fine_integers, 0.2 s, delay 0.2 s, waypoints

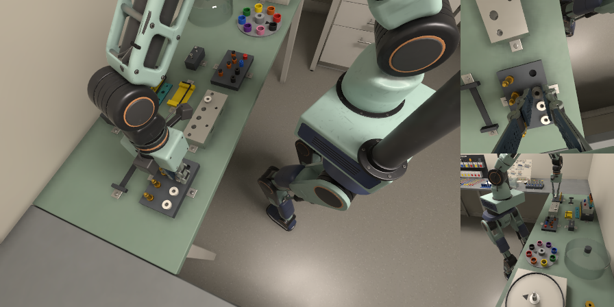R 223 444 918, 0 1 -100, -91 -42 -1, 21. Camera -26 465 1430, 35 -27 -90, -68 -73 -5
22331,44392,91823,-26361,16917,12,2063

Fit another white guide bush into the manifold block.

25308,39892,94290,-26254,17062,19,0
